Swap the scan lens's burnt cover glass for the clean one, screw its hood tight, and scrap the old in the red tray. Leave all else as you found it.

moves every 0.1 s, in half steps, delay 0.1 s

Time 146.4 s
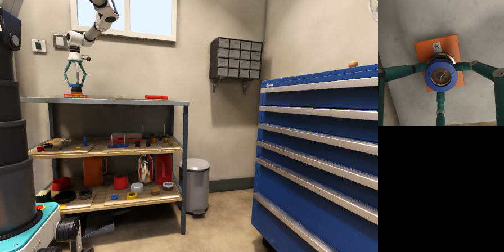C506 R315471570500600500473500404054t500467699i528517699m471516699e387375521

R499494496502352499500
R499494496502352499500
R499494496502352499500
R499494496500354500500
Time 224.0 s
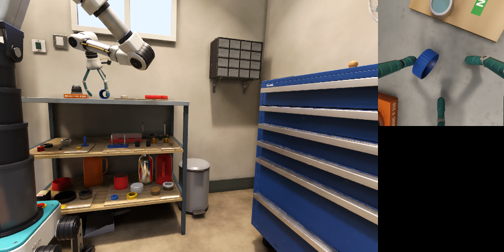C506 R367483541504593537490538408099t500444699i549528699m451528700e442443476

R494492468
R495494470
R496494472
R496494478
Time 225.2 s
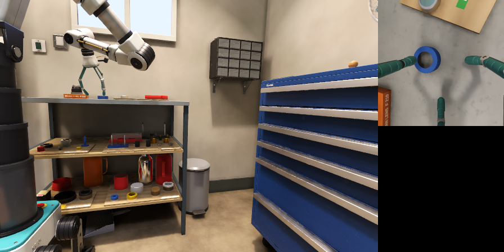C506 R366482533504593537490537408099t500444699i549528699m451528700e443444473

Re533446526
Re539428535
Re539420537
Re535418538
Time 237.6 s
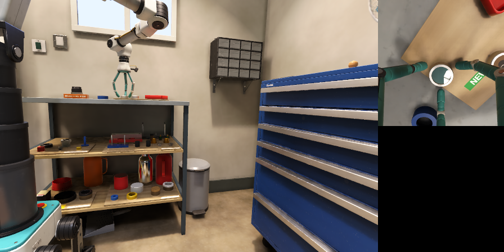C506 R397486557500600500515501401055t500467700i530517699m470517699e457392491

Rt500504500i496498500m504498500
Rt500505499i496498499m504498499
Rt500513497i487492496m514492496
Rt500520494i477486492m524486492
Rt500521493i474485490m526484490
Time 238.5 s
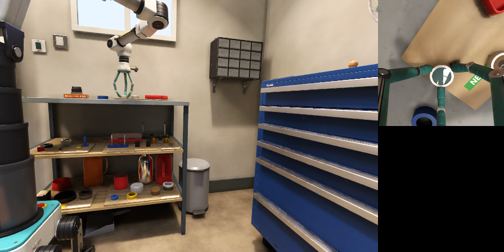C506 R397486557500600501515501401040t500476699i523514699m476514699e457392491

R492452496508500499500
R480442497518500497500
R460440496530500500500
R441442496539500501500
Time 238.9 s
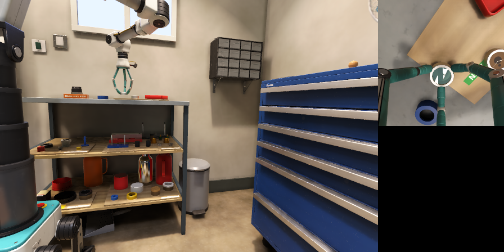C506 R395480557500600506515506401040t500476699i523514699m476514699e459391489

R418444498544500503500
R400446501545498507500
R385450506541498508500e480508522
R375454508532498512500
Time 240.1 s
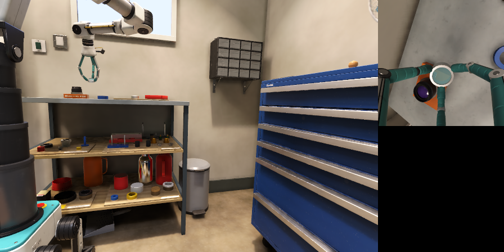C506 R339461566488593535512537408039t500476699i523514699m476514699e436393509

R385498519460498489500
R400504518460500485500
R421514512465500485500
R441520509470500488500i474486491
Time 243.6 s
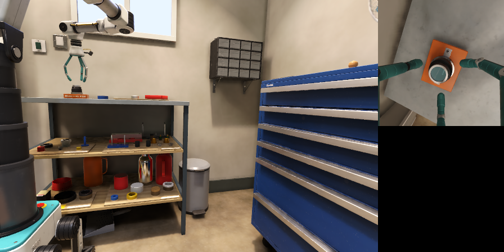C506 R321461568491597521514522403084t500452700i542524699m458524700e413389520

R619502435531500508500t500495500
R622516433517500500500
R622528438502502493500
R618542444489502487500
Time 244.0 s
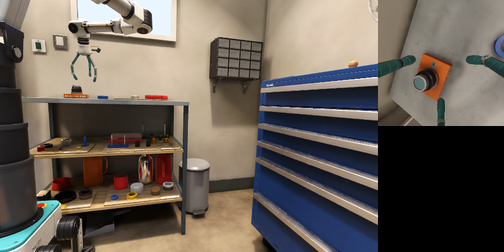C506 R339460560486591539512541410104t500441699i550529699m449529700e438393508

R610554451475502484500
R596562460464502483500
R575564472456500484500
R555564482455500487500e497494503
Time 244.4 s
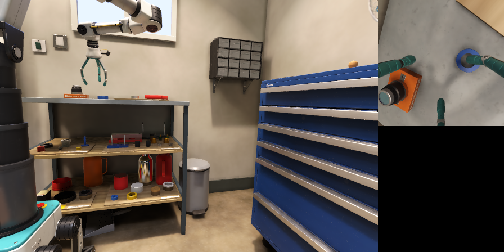C506 R359469550493595530514531406104t500441699i550529699m449529700e449393499

R534558489460500489500e487500511
R519550493467500493500e480502516
R509542495477500496500
R504532499486500497500
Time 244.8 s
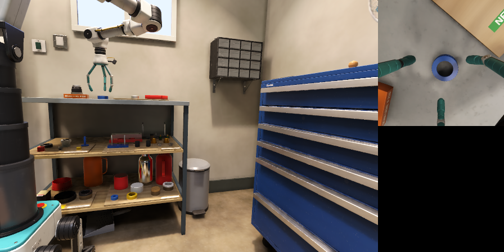C506 R367480547499600507515507401104t500441699i550529699m449529700e448393500

R499518498493500498500
hold
hold
R499498498
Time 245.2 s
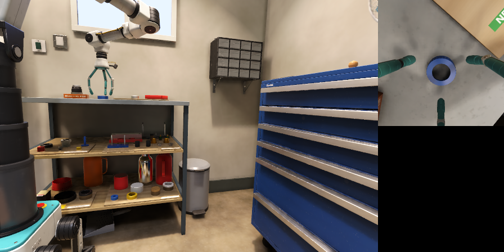C506 R367484546500600500515500401104t500441699i550529699m449529700e446394501

hold
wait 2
R499518498t500503500i497498500m502499500
R499536496t500509500i493496500m507496500
R499538496t500512500i489494500m510494500
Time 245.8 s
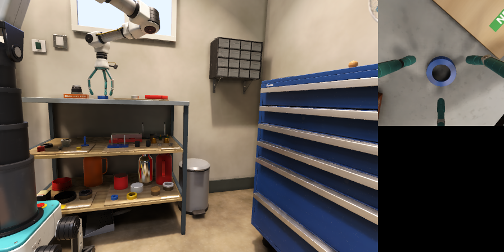C506 R368485546500600500515500401101t500443699i549528699m450529700e446394501

Rt500512500i489494500m510494500
Rt500512500i490494500m510494500
Rt500512500i490494500m510494500
Rt500512500i490494500m510494500
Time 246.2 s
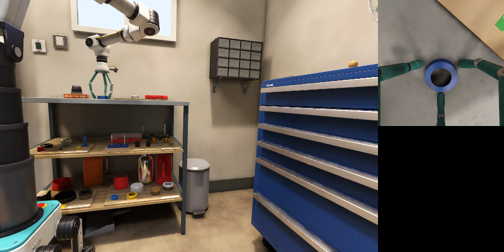C506 R368489546500600500515500401070t500460699i535521699m463521700e445396501

Rt500501500i498499500m502499500
Rt500507498i491495498m509495498
Rt500514496i482489495m518490495
Rt500520495i475485493m526485493
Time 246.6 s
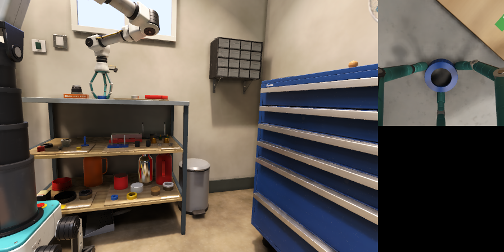C506 R368489546500600500515500401056t500466699i530518699m469518699e445396501

hold
Ri475485493m524486493
hold
R497488499
R497470497502500499500
R497452497509496501500
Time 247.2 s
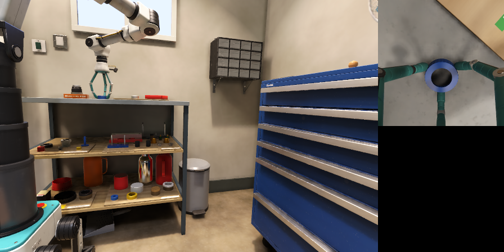C506 R368489546500600500515500401054t500468698i530517699m470517699e445396501

R492442496518494502500
R485438499529488504500
R471436502536486506500
R456434508541482508500
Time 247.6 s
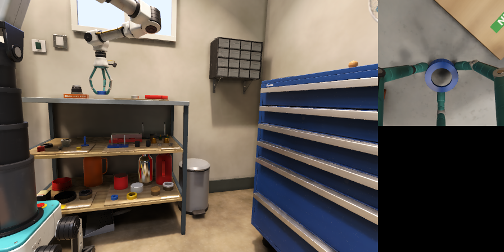C506 R367481547499600508518508402054t500468698i530517699m470517699e448394500

R441434513543480507500
R425434522541478506500
R407436530534474506500i475486492e466490530
R391438540525472504500e446484545
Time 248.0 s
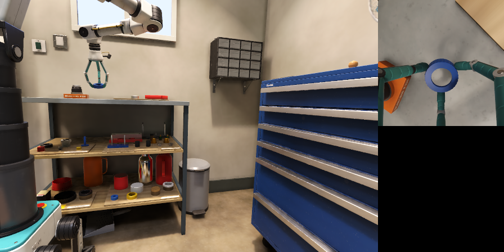C506 R358471550493595531528532409054t500468698i530517699m470517699e449393499

R383444548513470501500
R380454551500472496500
R380464555486472492500
R385474553475474486500
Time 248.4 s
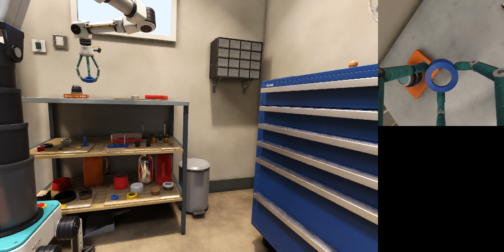C506 R340462559487591538541540418054t500468698i529517699m470517699e437390508

R395484550466476483500
R408496540463480482500
R423506535463484482500
R443518523468486484500
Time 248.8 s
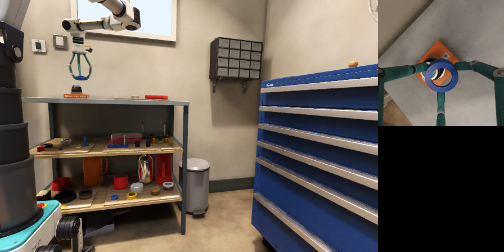C506 R323459567491597521555523420054t500468698i529517699m470517699e415385519

R459524517474488486500
R478526508479492491500
R489526504486496492500
R496520500494498496500
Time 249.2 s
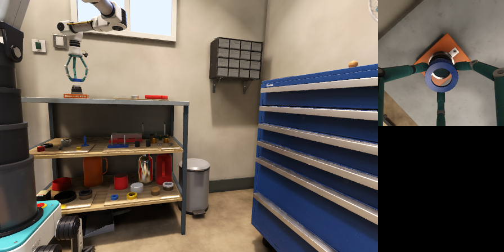C506 R315463570498600503562504422054t500468698i529517699m470517699e397385523

Rm524488493
hold
hold
hold
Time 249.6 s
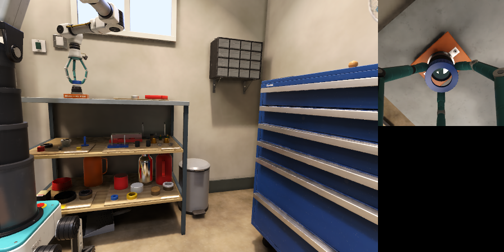C506 R315466570500600500563500422054t500468698i529517699m470518699e395386523

R497504499t500518496i473486492m525486493
R498512501
R496518501
R496520501
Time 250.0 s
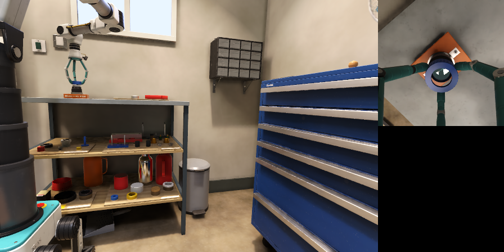C506 R315467570500600500563500422054t500468698i529517699m470517699e395387523

R497520499t500519496m526487492
R499516496500502500500
R499510496500514500500
R499504498500532500500
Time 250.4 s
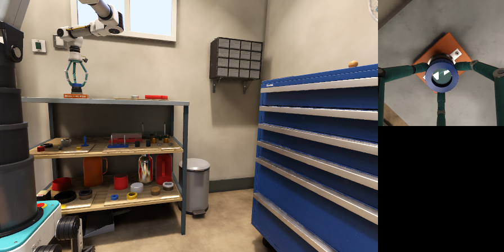C506 R315471570500600500563500422054t500468698i529518699m470518699e394389523

R499500498500568500500e496498501
R499500498500602500500
R501500497500626500500
R501500497500638500500
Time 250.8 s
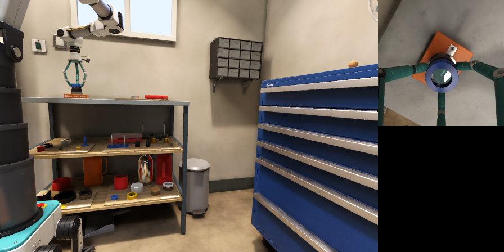C506 R315471570500600500527500404054t500468698i529518699m471518699e394389523

R501500497500640500500e502508499
R501500497500642500500
R500500496500642500500
R500500496500642500500e502508499
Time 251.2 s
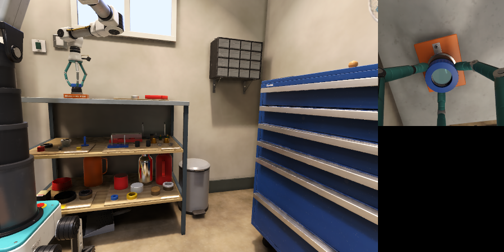C506 R315471570500600500451500413054t500468698i529518699m471518699e394390523

R500500496500642500500
R499500496500642500500
R498500494500642500500e501510497
R498500494500642500500
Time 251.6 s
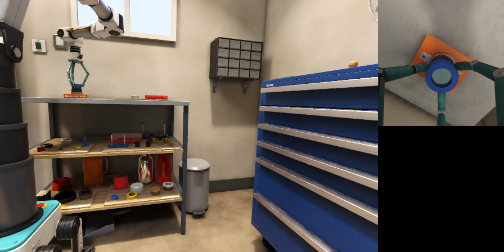C506 R315471570500600500403500475054t500468698i529518699m471518699e395391523

R498500494500642500500
R496500495500642500500e498506501
R497500497500642500500
R497500497500642500500
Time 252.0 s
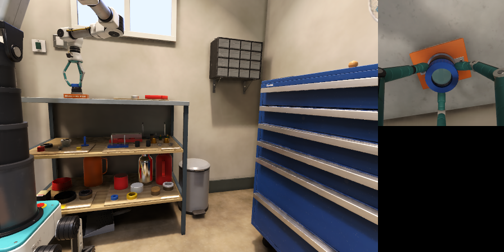C506 R315471569500600500415500553054t500468698i529518699m471518699e395393523

R497500497500642500500
R495500498500642500500t500518496i472487492m526485492
R495500498500642500500e495512498
R495500498500642500500
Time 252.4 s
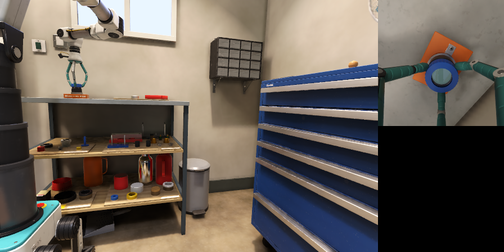C506 R315471569500600500479500598054t500468698i529518699m470518699e394394523

R496500500500642500500
R497500499500638500500e497512499
R497500499500620500500
R497500499500594500500i472485491
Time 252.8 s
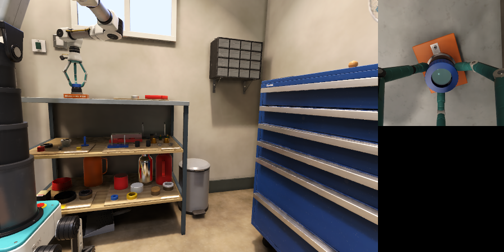C506 R315471569500600500555500583054t500468698i529518699m470517699e394396522

R497500499500558500500
R497500499500530500500
hold
hold
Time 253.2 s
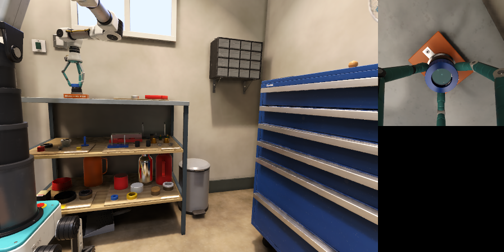C506 R315471569500600500580500560054t500468698i529518699m470518699e393397522

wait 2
R499498498500494500500t500509498i486492497m514493497
R499498498500490500500t500501500i500500501m500500501
R500496500500488500500t500499500i501500500m499500500
R502496499500482500500t500499500i501501500m499501500
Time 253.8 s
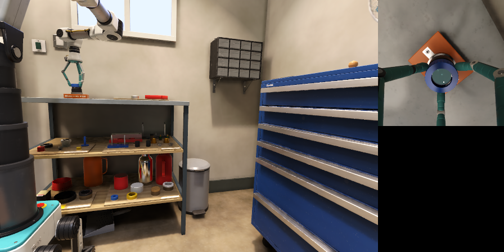C506 R315471570500600500579500561056t500467698i529518699m469518699e393397522

R502496499500448500500t500498500i501501500m499501500
R501496497500410500500t500498500i502501500m499502500e503488501
R499496498502380499500t500494500i505502500m496502500
R499496498500368500500t500493501
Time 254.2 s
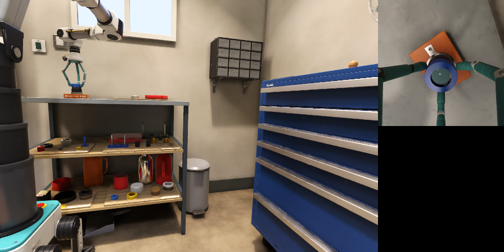C506 R315471570500600500562500578061t500464699i531520699m468519699e394397522

R499498496500366500500t500495501e501488502
R499498496500364500500i502500500
R497496499500364500500
R497496499500364500500
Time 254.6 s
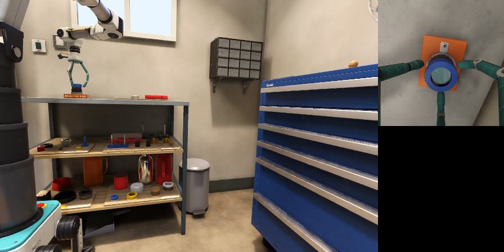C506 R315471570500600500492500600070t500458700i535521699m464520699e394394522

R497498499500364500500e500490500
R499498496500364500500
R499498496500364500500
R499498496500364500500e499488503
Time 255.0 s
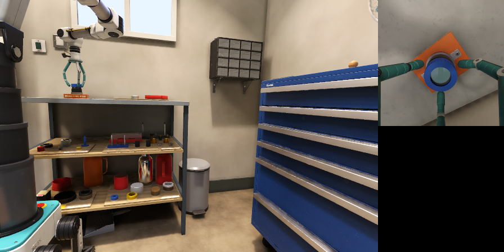C506 R315471570500600500424500565071t500458700i536521699m464520699e394393523

R499498498500366500500
R497496499502366499500
R499496496502364499500
R499498496502364499500
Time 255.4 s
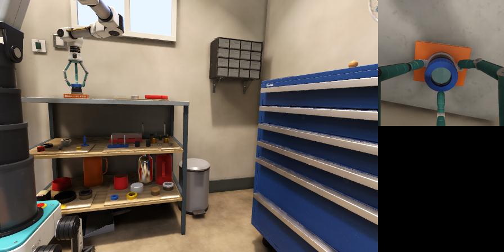C506 R315471570500600500400500495071t500458700i536521699m464520699e394391523

R499498496499364498500e496494500
R499498498499364498500
R497498499500364500500
R499498496500364500500e500494500
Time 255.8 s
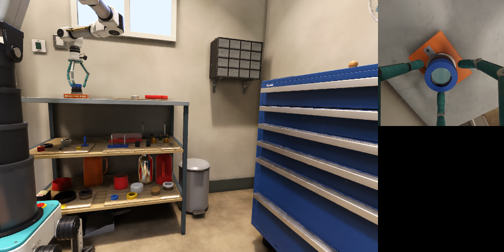C506 R315471570500600500432500426071t500458700i536521699m464520699e394390523

R499498496500364500500
R499496498502364499500
R497498499502364499500e500494500
R497498499502368499500
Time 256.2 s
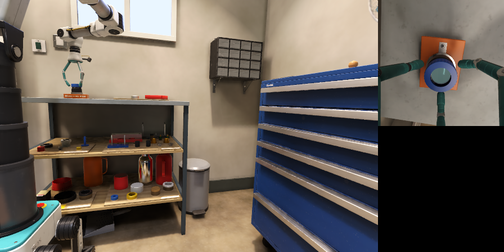C506 R315471570500600500503500400071t500458700i536521699m464520699e394390523

R499498498500386500500
R499496496500408500500
R499498498500442500500
hold
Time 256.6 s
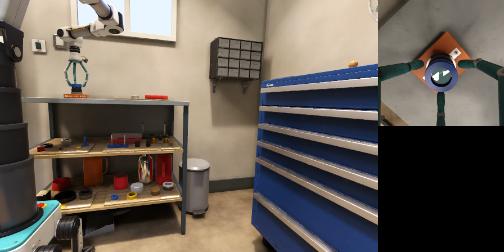C506 R315471570500600500565500424071t500458700i536521699m464520699e394389523

hold
hold
hold
R499496496500504500500t500503500i498499500m502499500
R499496496500508500500t500508500i493496500m507496500
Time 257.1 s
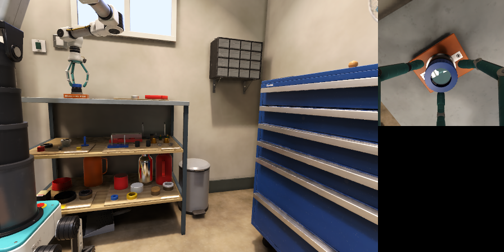C506 R315471570500600500574500433071t500458700i536521699m464520699e394389523

R499496496500512500500t500502500i499499500m501499500
R499498496500520500500t500506499i492495499m508495499e500498500
R497498497500554500500t500514497i483490496m518490496
R497498497500594500500t500522495i473485493m527485493
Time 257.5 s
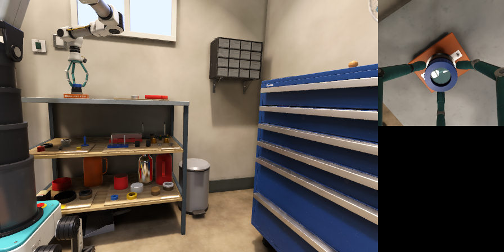C506 R315471570500600500570500428060t500463699i532518699m469518699e394389523

R497498499500624500500t500520495i473486492m526484492e496500501
R499498498500638500500
R499498498500642500500
R499498496500644500500
